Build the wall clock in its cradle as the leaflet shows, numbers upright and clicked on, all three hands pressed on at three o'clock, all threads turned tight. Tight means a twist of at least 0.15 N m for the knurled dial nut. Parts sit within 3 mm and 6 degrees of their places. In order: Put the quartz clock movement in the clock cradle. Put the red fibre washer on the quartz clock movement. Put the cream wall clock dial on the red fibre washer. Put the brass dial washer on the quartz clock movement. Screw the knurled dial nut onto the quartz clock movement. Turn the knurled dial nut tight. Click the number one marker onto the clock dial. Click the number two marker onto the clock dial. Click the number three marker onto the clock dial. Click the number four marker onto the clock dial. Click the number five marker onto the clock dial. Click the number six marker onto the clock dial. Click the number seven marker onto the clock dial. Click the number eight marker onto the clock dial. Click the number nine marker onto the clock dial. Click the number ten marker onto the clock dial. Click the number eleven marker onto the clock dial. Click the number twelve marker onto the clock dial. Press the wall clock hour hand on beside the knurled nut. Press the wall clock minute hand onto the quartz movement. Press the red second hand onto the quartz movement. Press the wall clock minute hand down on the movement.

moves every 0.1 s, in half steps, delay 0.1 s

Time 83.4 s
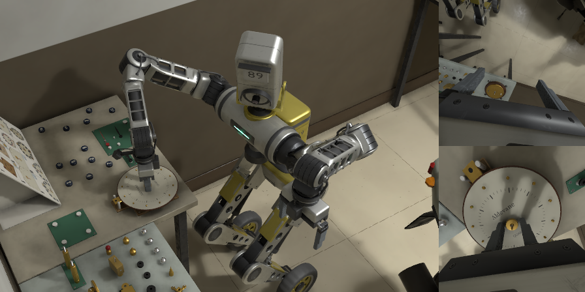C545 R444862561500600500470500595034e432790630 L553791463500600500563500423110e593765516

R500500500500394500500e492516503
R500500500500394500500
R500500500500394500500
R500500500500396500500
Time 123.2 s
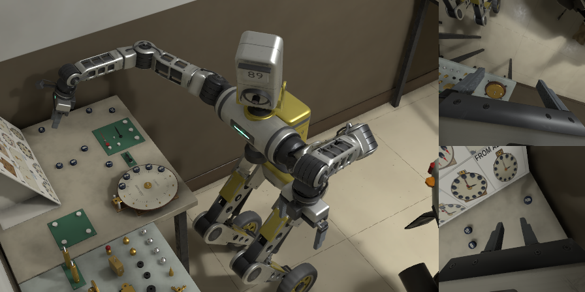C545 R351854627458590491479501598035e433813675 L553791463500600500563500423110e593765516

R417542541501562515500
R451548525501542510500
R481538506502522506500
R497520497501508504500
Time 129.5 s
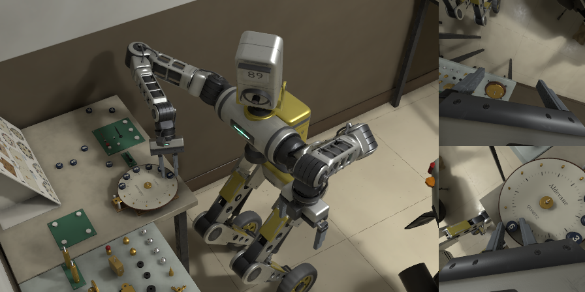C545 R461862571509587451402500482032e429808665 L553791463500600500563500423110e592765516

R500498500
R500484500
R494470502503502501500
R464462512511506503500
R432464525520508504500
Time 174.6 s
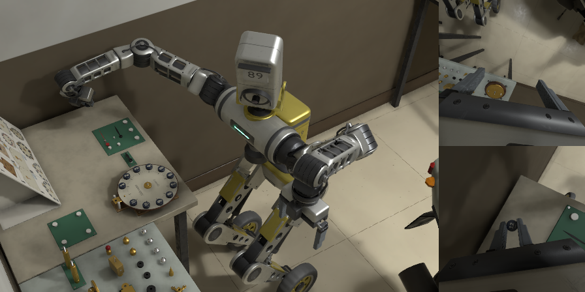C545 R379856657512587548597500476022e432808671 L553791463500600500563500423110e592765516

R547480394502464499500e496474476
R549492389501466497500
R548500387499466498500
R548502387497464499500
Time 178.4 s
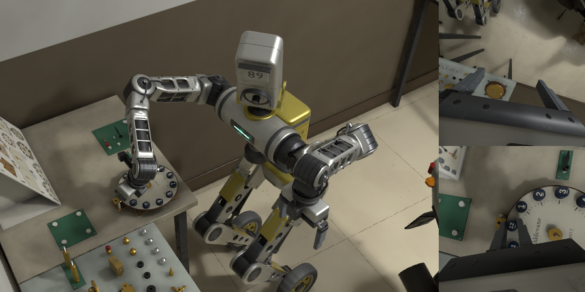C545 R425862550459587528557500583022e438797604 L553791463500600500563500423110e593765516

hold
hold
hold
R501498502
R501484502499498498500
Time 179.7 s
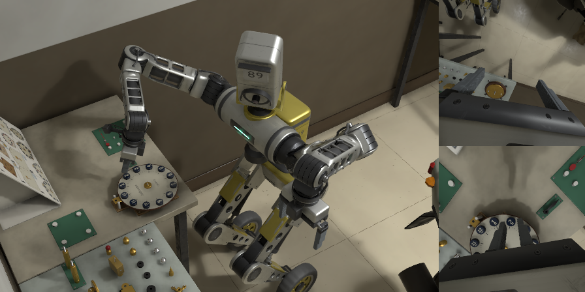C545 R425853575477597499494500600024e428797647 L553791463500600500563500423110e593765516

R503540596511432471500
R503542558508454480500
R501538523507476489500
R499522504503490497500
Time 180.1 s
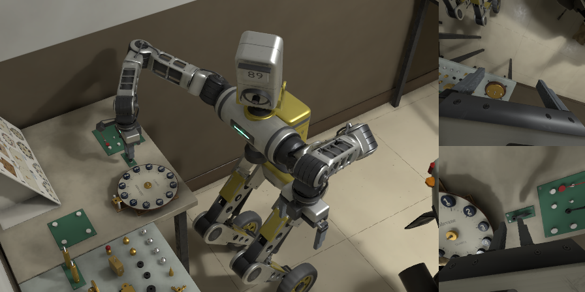C545 R425861595499600499448501586024e430808667 L553790463500600500563500423110e592765516

R498508501
hold
hold
R500488500502504499500
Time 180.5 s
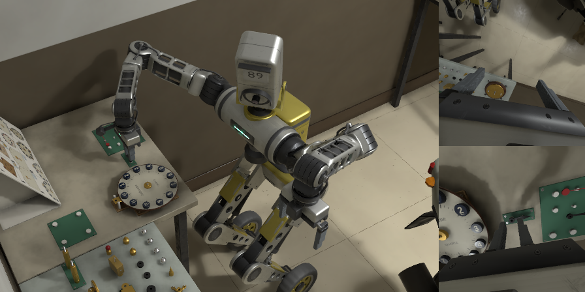C545 R425863595500600499446500584024e430808667 L553791463500600500563500423110e592765516

R500474500502514499500
R500464500500542500500
R500464500500572500500
R500480500500592500500e504484499
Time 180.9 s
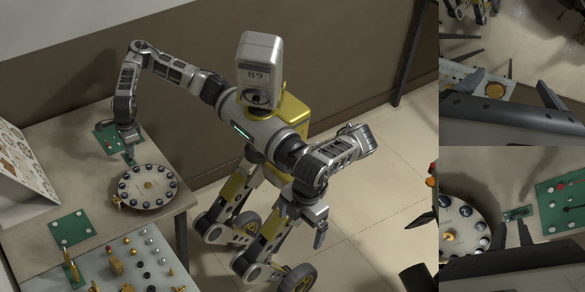C545 R425859595500600500458500591024e430807667 L553791463500600500563500423110e592765516

R500500500500600500500e504488499
R500520500500600500500
R500532500500590500500
R500534500500562500500
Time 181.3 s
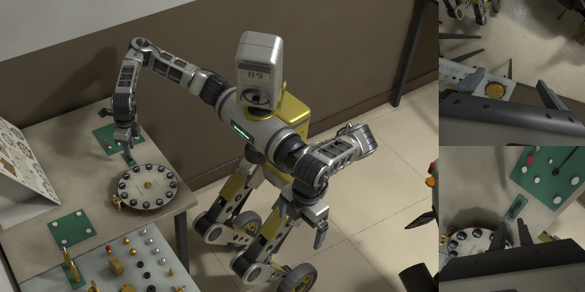C545 R425858595500600500527500596024e431805667 L553791463500600500563500423110e592765516

R501528502500532500500
R500516500500512500500
hold
hold
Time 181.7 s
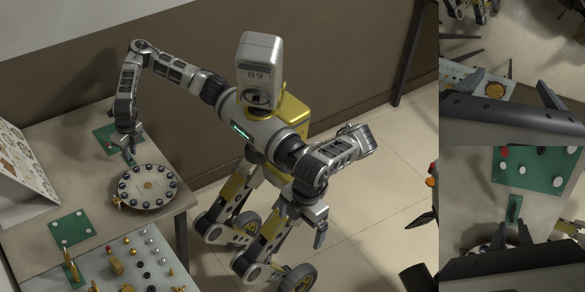C545 R425863595500600500555500584024e430807667 L553791463500600500563500423110e592765516

hold
R500504500500512500500
R500508500500524500500
R502512499500534500500
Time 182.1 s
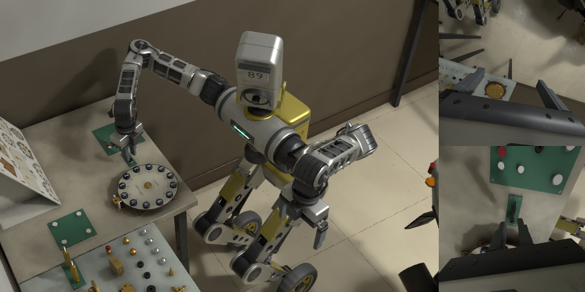C545 R425864595500600500562500579024e430807667 L553791463500600500563500423110e592765516

R500514500500540500500
R500516500500528500500
R500516500500512500500
R500512500e499498498
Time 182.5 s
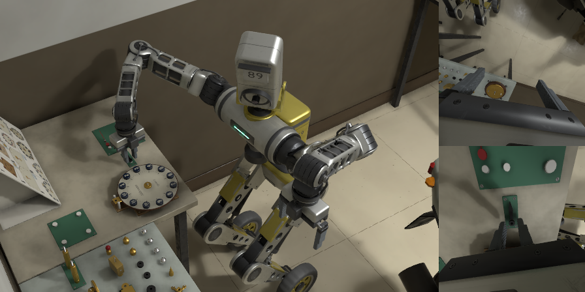C545 R425867595500600500576500565024e430808667 L553791463500600500563500423110e592765516

R500504500500502500476e501492496
R500500500500500500500
R500500500
hold
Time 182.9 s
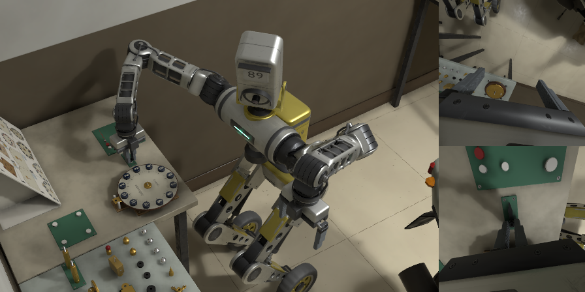C545 R425868595500600500576500565012e430807667 L553791463500600500563500423110e593765516

R500496500
R500482500
R503462495
R514442472
R530432446
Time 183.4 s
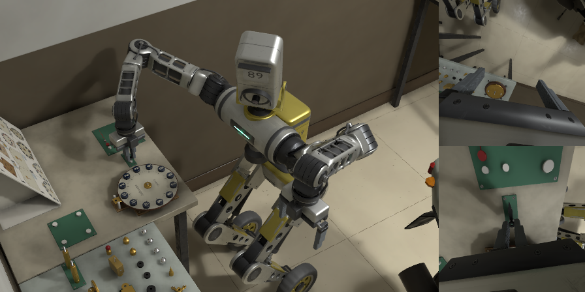C545 R425864595500600500576500565012e430806667 L553791463500600500563500423110e593765516

R547448413
R559472392
R563492386e498462382
R559500394
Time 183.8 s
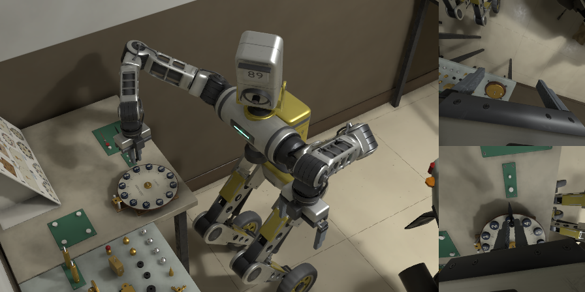C545 R434853578500600501576500565012e429797650 L553791463500600500563500423110e593765516

R540510425
R522516459
R508512485
hold
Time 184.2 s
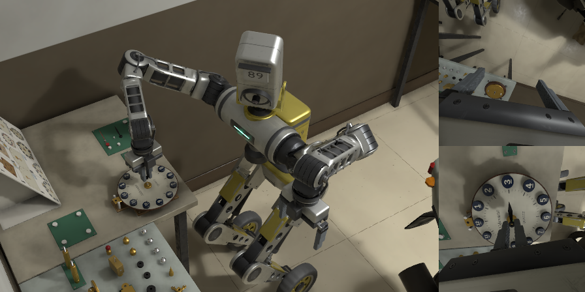C545 R444855562500600500576500565012e430794632 L553791463500600500563500423110e593765516

hold
hold
R498510501500502500500
R500520500
R500526500
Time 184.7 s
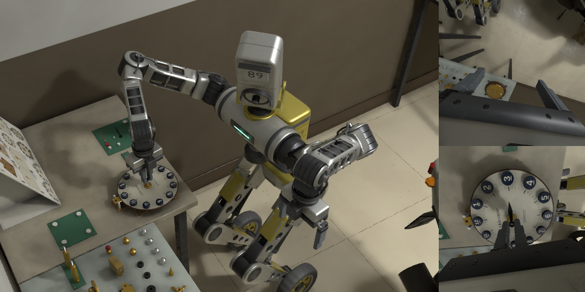C545 R444856561500600500577500564012e430794631 L553791463500600500563500423110e593765516

R500522500
R500512500
hold
hold
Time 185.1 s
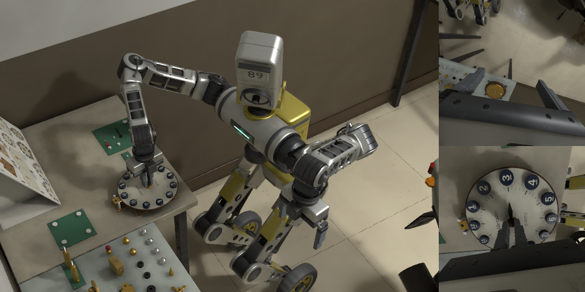C545 R444860561500600500577500564012e429796631 L553791463500600500563500423110e593765516

R501520504502500499500
R500534506504500499500
R500534506
R500530506
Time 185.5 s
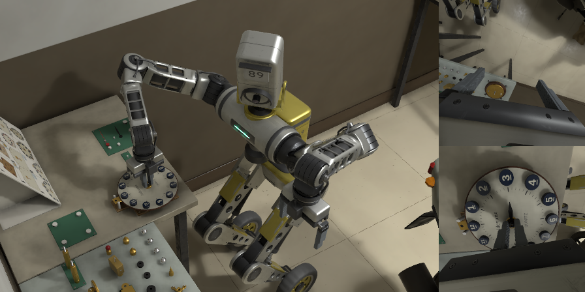C545 R444861561500600500577500564013e429796631 L554790463500600500563500423110e593765516

R501514502
R500500500500500500500
R500496500
hold
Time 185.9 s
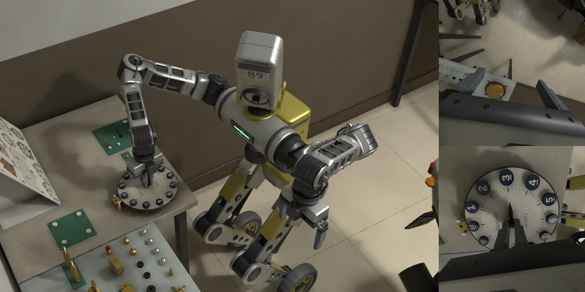C545 R444861561500600500577500564012e429796631 L553791463500600500563500423110e593765516

hold
hold
R500498500500502500510
hold
hold
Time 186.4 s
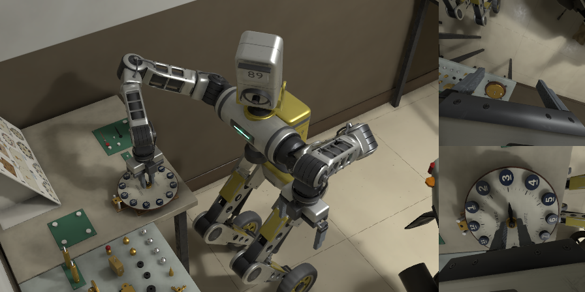C545 R444861561500600500577500564022e429796631 L553791463500600500563500423110e593765516

hold
R500498500
R498486501500498500500
R496472508500496500500
R483468537500488500500
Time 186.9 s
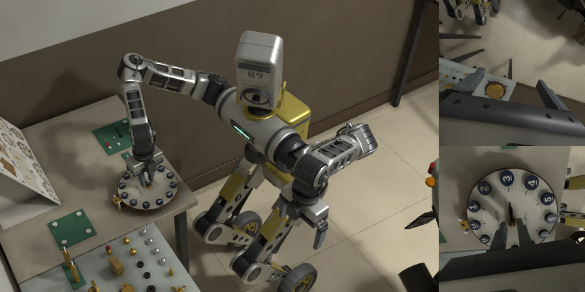C545 R444859561500600500576500564022e429796631 L553791463500600500563500423110e593765516

R465472573500478500503
R452484596500470500500
R449492606500468500500e505520610
R448498608500468500500
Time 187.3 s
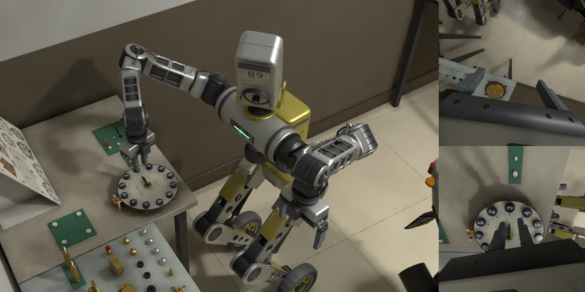C545 R436854577500600500564500577025e428797646 L553791463500600500563500423110e593765516

R448500610500468500500
R447502611502466499500
R446500609503466501500
R448502608503468501500
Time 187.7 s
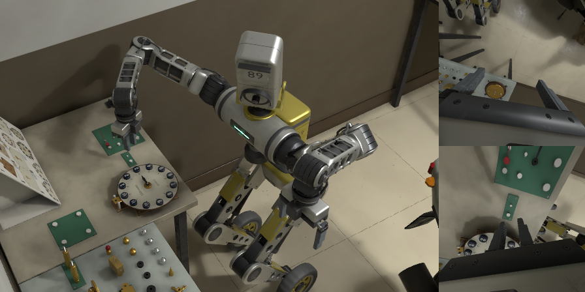C545 R425854600500600499544500590025e432805670 L553791463500600500563500423110e592765516

R448510608500468500500
R451526599500470500500
R460538583503472501500
R476542548503480501500
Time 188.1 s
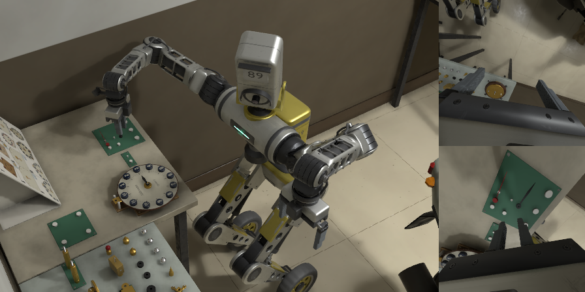C545 R414857622500600499523501597025e440816686 L553791463500600500563500423110e592765516

R489536518
R497522503
R500506500500498500500
hold
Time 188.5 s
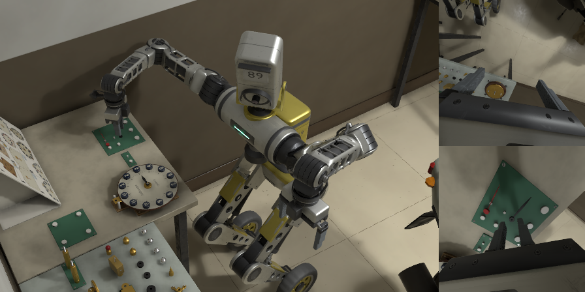C545 R412863626500600500516500599025e443820690 L553791463500600500563500423110e593765516

hold
R499514498500512500500
R501528497500524500500
R502532499500520500500
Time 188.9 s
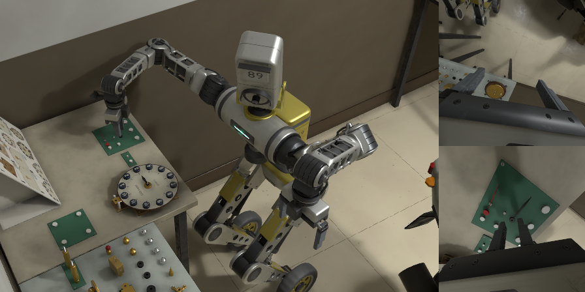C545 R412865626500600500521500598025e443820690 L553791463500600500563500423110e592765516

R500524500501510502500
R500514500500504500500
R500504500500502500475
hold
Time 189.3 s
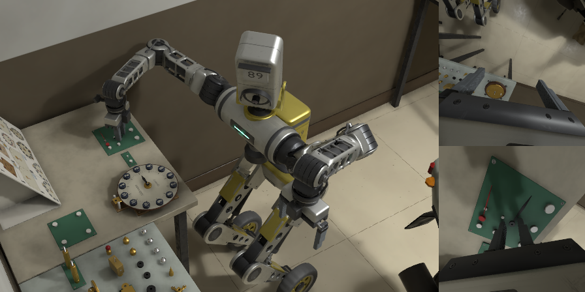C545 R412870626500600500529500596024e443821691 L553791463500600500563500423110e593765516

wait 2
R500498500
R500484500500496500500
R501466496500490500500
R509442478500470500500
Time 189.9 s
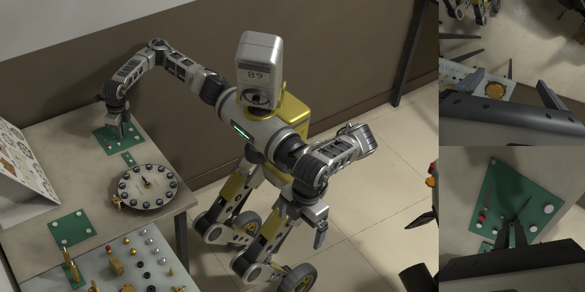C545 R412868626500600500528500596012e443821691 L553791463500600500563500423110e592765516

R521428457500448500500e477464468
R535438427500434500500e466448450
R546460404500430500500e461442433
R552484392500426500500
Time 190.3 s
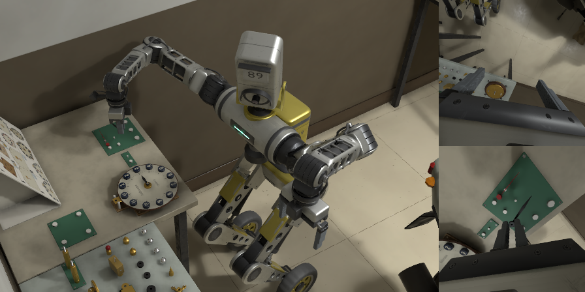C545 R417854615500600500488500599013e436811681 L553790463500600500563500423110e593765516

R555496387499426498500
R555500387499426498500
R555500387497426499500e473462395
R555500387497426499500
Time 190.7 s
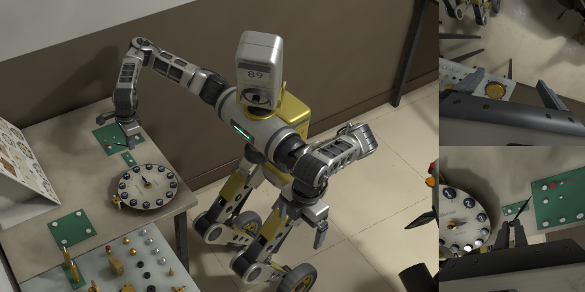C545 R428853594500600501443499582012e430804665 L553791463500600500563500423110e593765516

R553502387498428501500
R550502392498430501500
R546504404498436501500
R531510435499458498500
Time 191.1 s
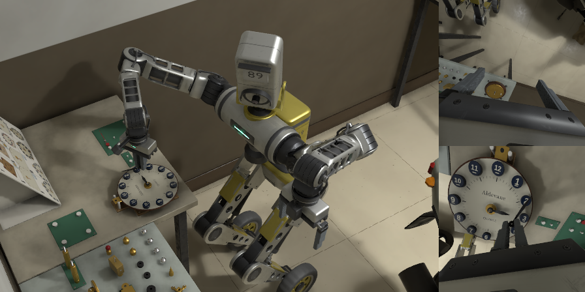C545 R439853570500600500409499541012e427799641 L553791463500600500563500423110e593765516

R516514465499478498500
R504510488
R501504497
hold
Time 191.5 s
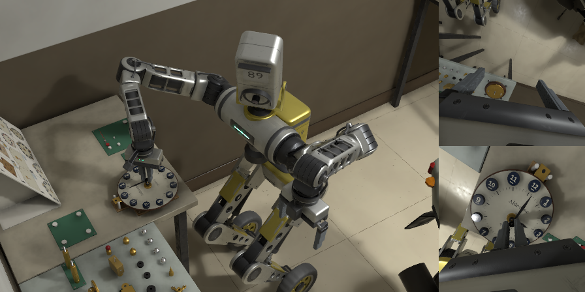C545 R444855561500600500402500521012e428800631 L553791463500600500563500423110e593765516

hold
R499508503
R499514503
R500516500
R500514500
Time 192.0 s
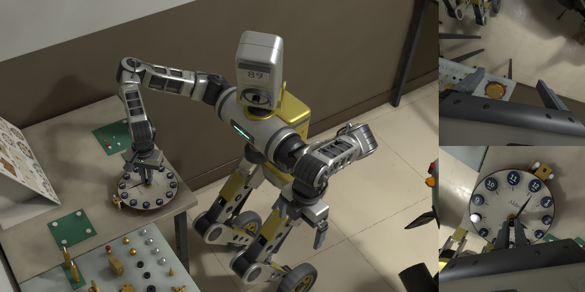C545 R444857561500600500402500521012e427800631 L553791463500600500563500423110e593765516

R500510500
hold
hold
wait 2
R501518502502500499500e501498497
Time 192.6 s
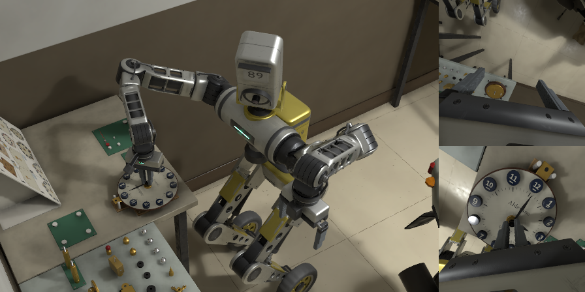C545 R444859561500600500402500521012e427801631 L553791463500600500563500423110e593765516

R501532504504500499500
R501534504
R499530504
R501516502502500499500
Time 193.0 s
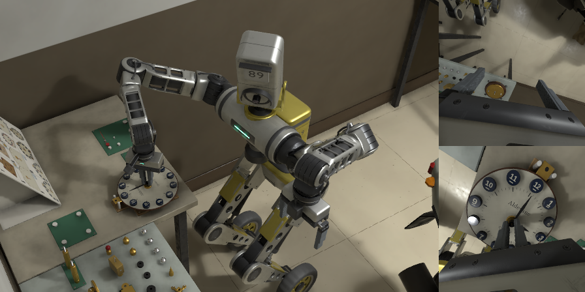C545 R444859561500600500402500522012e427800631 L554790463500600500563500423110e593765516

R500502500500500500500
R500500500
hold
hold
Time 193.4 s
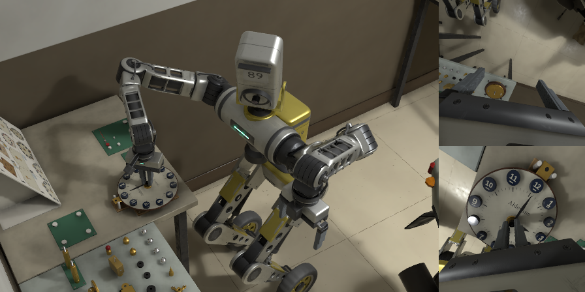C545 R444859561500600500402500522012e427800631 L553791463500600500563500423110e592765516

hold
R500500500500500500510
hold
hold
hold
